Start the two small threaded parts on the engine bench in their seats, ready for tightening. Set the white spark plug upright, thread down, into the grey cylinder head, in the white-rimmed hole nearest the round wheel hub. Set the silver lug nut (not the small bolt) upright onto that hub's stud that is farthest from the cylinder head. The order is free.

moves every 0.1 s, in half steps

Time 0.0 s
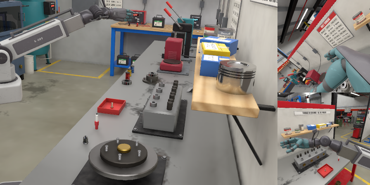C520 R479541742516510598599498484093t515490622i521603619m504605623r487605619l472601598e423549685

R502500500
R507508493496500499500t500504500i500497501m500496500r500496500l500498501
R515518479489502496500t500507500i500494502m500493500r500493500l500495503
R526534461481502493500t500510500i500491503m500490500r500490500l500493504
R533548444472502493500t500510500i500490503m500489500r500490500l500493503
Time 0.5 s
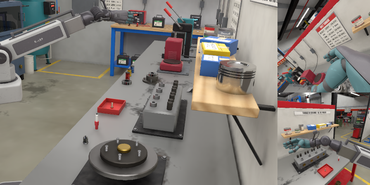C520 R482546736518520596598493484082t515499622i521596621m504596623r488596620l472595602e425551682

R537556433468502489500t500511500i500490502m500489500r500490500l501493503
R536560425464502490500t500511500i500489501m500489500r500490500l501493503
R533562421462500490500t500510500i500489501m500489500r500489500l500494502
R531562418462500490500t500507500i500489500m500489500r500489500l500493502
R528560416464498490500t500506500i500490500m500489500r500489500l500492502
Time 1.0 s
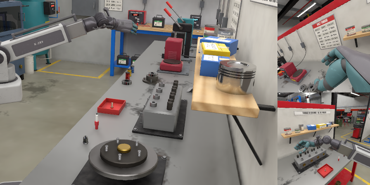C520 R491563714521548585597478488050t515514622i521578623m504578623r488579620l472585606e431556667

R524560417464498492500t500505500i500492500m500495500r500495500l500493502
R520560415464496492500t500506500i500498500m500496500r500496500l500493502
R518558414464494492500t500504500i500498500m500499500l500498500
R513556412464494494500t500504499i500495499m500496499l500497500
R509558411464492494500t500497500i500499500m500499500
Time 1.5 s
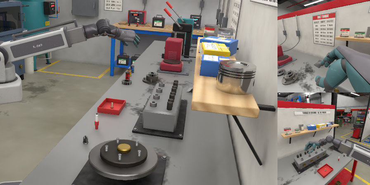C520 R495580690522571566595469502035t515521622i521571623m504572623r488574620l472577607e435562652

R505556410467490496500t500499500l500498500
R501554411467490496500t500502500i500501500
R499554409467488496500t501514497i500494499m500497499
R494554408467486496500t500502500i500501500m500501500
R490552408469486495500t500499500i500502500m500501500l501498501
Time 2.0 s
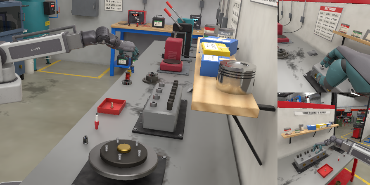C520 R494595665520587545592468522031t515525621i521570623m504572623r488574620l472575607e436567635

R486548407469486495500
R482542406468484493500l500499500
R479538402468480493500l500501500
R475532403468480493500
R473526403470480493500
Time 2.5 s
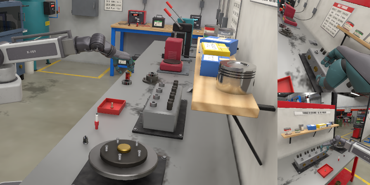C520 R488606638521595523584471545035t515523621i521572623m504573623r488574620l473575608e432572617

R469524404470478491500
R465522404470476491500
R461522405470474491500
R460522407470474491500
R457522412472474491500
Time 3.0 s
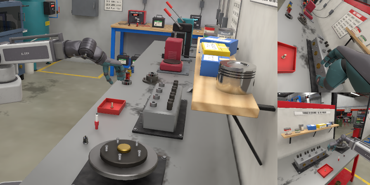C520 R478612611527596503569479570035t515523621i521572623m504573623r488574620l473575608e426573599

R453522413474474492500
R449528415476472492500
R445532418476470492500
R442540425478470492500
R442550433483472495500
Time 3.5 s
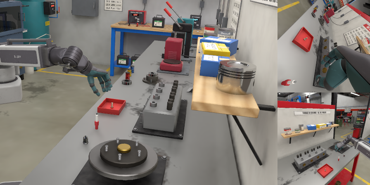C520 R463621589537593492546489588035t515523621i521572623m504573623r488574620l473575608e415578582

R449556450490478500500
R463556472496484503500
R476548490499492504500
R486536498501496506500
R494522503
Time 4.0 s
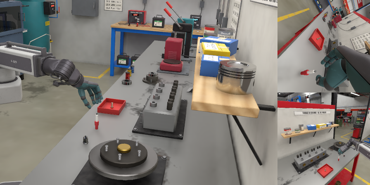C520 R455633583536593494536492593035t515523621i521572623m504573623r488574620l473575608e410588574

hold
hold
R500500502
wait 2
R503500504
hold
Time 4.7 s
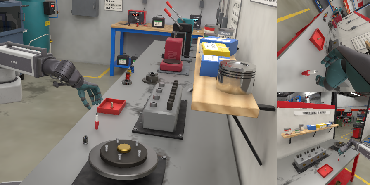C520 R455634583536593494537492593035t515523621i521572623m504573623r488574620l473575608e410589574

hold
R502502502
R505512503
R507524505500500498500
R511540506499502496500
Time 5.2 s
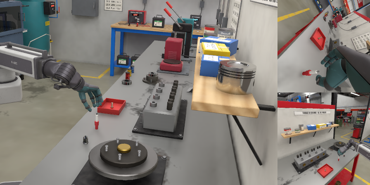C520 R456637584537593494537492593035t515523621i521572623m504573623r488574620l473575608e410591575

R514552508499502496500
R515556506497500494500
R516554501497500494500
R516546499
R514536500
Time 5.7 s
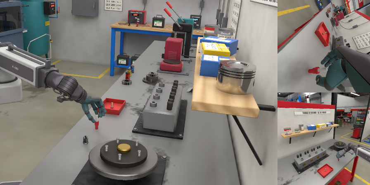C520 R460651584540591492537492593035t515523621i521572623m504573623r488574620l473575608e412603575

R510526500
R508518501
hold
hold
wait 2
Rt501506500i500495500
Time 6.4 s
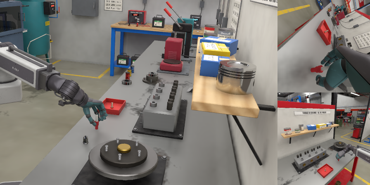C520 R461654584540591492537492593035t515523621i521572623m504573623r488574620l473575608e414606575

Rt501513501
Ri500494500
Ri500494500
Ri500495500
Rt500503499i500495499
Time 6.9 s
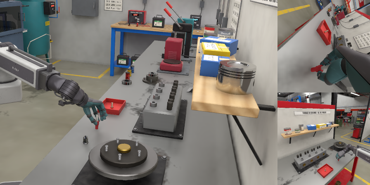C520 R461654584540591492537492593020t516534623i521565623m504573623r488574620l473575608e414606575

Rt500504498i500492498
hold
Ri500495499
Rt501506498
hold
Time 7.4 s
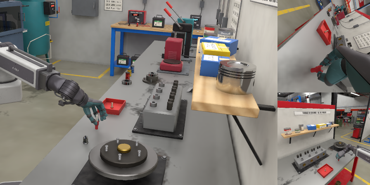C520 R461654584540591492537492593019t516534622i522563623m504573623r488574620l473575608e414606575

Rt501505499
R500498500
R500480500
R502458502
R505434503502500500500
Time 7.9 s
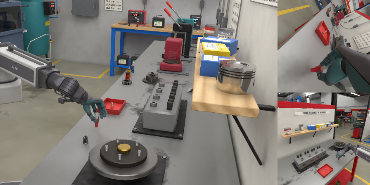C520 R461650584540591492537492593019t516534622i522563623m504573623r488574620l473575608e414602575

R509416505
R521406505
R538406508502500500500
R557416513
R574428516
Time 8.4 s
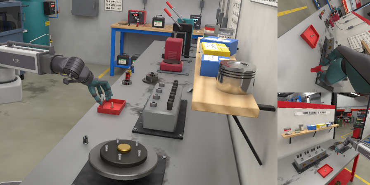C520 R468627585540592494537490592019t516534622i522563623m504573623r488574620l473575608e420584575

R587442520502498500500
R593454521
R597462520502500498500
R597468522504500497500
R599472524
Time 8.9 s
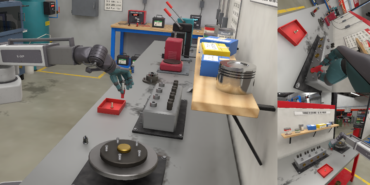C520 R493614590540592496536489593019t516534622i522563623m504573623r488574620l473575608e444574577

R599476522
R597484522502500498500
R595492522
R582500518
R565504515
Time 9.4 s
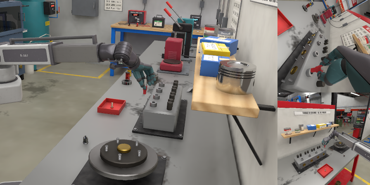C520 R518611596540592497536487592019t516534622i522563623m504573623r488574620l473575608e468571579

R546506510
R532508509
R515510506
R505514503
R500512502
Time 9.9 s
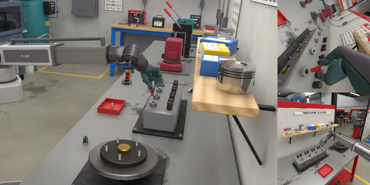C520 R525613597541591497536487592019t516534622i522563623m504573623r488574620l473575608e475573580

R500510502
hold
R500502502
hold
hold
R502504502
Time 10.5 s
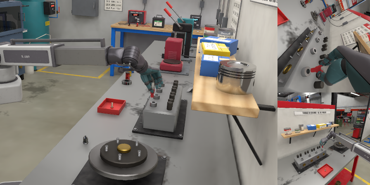C520 R525615597541591497536487592019t516534622i522563623m504573623r488574620l473575608e474574580

R502510502
R503514504498500500500
R503514504
R505514503
R507514503
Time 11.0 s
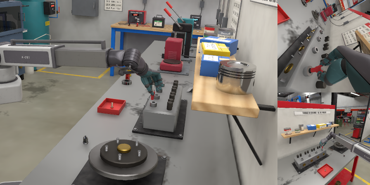C520 R526618597541591496536488592019t516534622i522563623m504573623r488574620l473575608e475577581

R509514505
R509516507
R509516507
R509514505
R504508501
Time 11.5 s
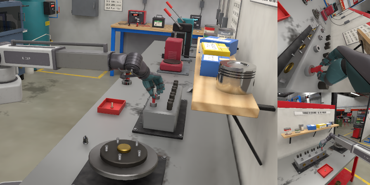C520 R528622598541591496536488592019t516534623i522562623m504573623r488574620l473575608e477580581

R498502502
R498502502500504500500
R500502502500510500500
R500502502498518500500
R501500504498524500500
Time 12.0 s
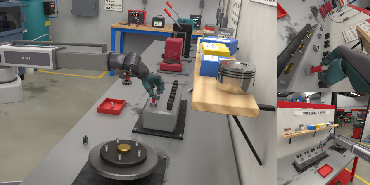C520 R528622598540591493543488590019t515534622i522563623m504573623r488574620l473575608e475581583

R501500504500532500500
R501502504500538500500
R501502504500540500500
R501500504500540500500
R501500504498538500500
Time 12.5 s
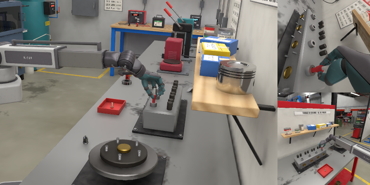C520 R527622598535592481570488571019t514534622i522563623m504573623r488574620l473575608e469581592

R503502504498538500500
R503502504500536500500
R501500504500532500500
R500494502498520500500
R500490502
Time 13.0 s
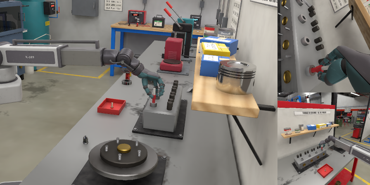C520 R527622598528592472587488548019t515534622i522563623m504573623r488574620l473575608e466580601

R500490502
R500494502
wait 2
Rt501503499i500498499
Rt499500500i500501500
Rt500499500m500501500r500501500l500501500
Rt500499500
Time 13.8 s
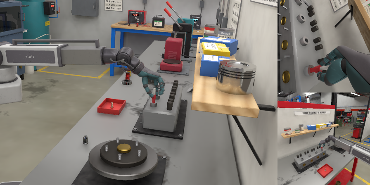C520 R527621598528591471587488548021t515532623i522564623m504573623r488574620l473575608e466579602

Rt500499500i500501500m500502500r500502500l500502500
R500498502t500498500m500502500r500502500l500502500
R497480507t500495500i500505500m500505500r500505500l500505499
R494458511t500491499i500507500m500505500l500505499
R489434516i499506500m500503500r500502500l500503499
R482418513m500499500r500499500l499500500
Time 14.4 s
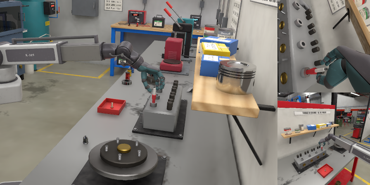C520 R526612600528591471587488548035t515525622i522571623m504579623r488579620l473581607e465572603

R459422499500494500500r500497500l500498500
R435444479500488500500m500497500l500497501
R420480457498482500500r500497500l500497501
R414508446498480500500m500497500r500497500l500497501
R413522442500482502500r500497500
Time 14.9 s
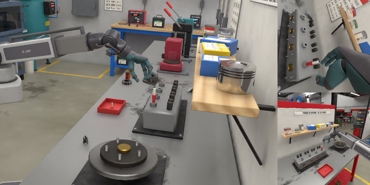C520 R509601592532591474581488558036t515523622i521572623m504575623r488575620l472577607e449563594

R413526440500482502500m500497500l500498500
R415526440498480502500
R413528440498480500500
R415536442498482500500
R417542441500482502500
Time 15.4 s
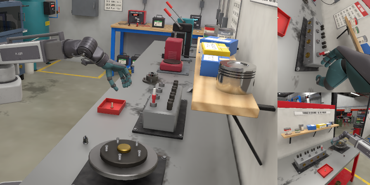C520 R485609576536591479570489571034t515523622i521572623m504572623r488573620l472575607e429570577

R421548442498480502500
R423554444498480502500
R424556446498482502500
R422556446498482502500
R422558446498480502500
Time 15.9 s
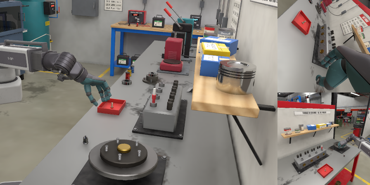C520 R464622561539591484557490582034t515523622i521572623m504572623r488573620l472575607e413581561

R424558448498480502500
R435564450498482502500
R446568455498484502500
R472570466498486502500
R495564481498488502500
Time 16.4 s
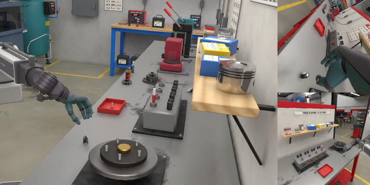C520 R449639549541591490543491590034t515523622i521572623m504572623r488573620l472575607e403594547

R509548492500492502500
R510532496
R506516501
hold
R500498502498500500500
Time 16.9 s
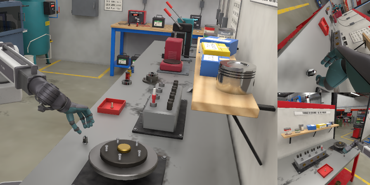C520 R450647548541591492540491591034t515523622i521572623m504572623r488573620l472575607e406601545

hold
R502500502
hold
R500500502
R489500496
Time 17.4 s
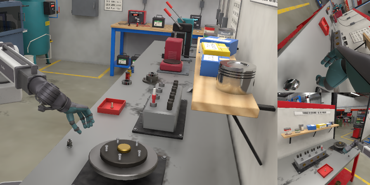C520 R450647548541591491540491591034t515523622i521572623m504572623r488573620l472575607e406600545

R478502488
R466504477
R457508473500498502500
R463522474
R478536477
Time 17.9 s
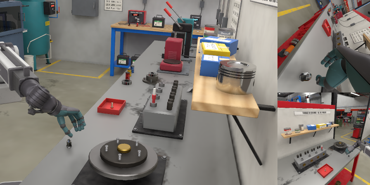C520 R441650542540591492539491592034t515523622i521572623m504572623r488573620l472575607e399603540

R496540487
R507536495
R510528500
R508518501
R504508501
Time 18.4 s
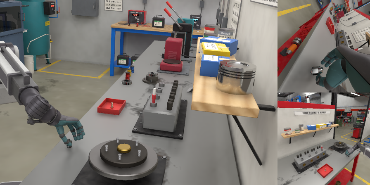C520 R442658539540591492539491592035t515523622i521572623m504572623r488573620l472575607e400610537

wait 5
R502498502
hold
hold
R500498502
hold
hold
R493500497
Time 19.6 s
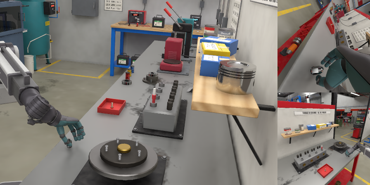C520 R442658539540591491539492592035t515523622i521572623m504572623r488573620l472575607e400610537

R485500493
R483498493
R486498498
R492500501
hold
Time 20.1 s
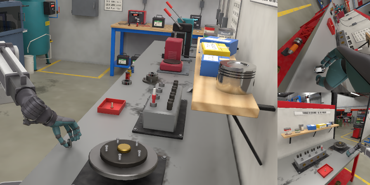C520 R438658538540591491539492592035t515523622i521572623m504572623r488573620l472575607e397610536

hold
hold
Rt502513500i500494500
hold
Rt501511500i500494500
Ri500494500
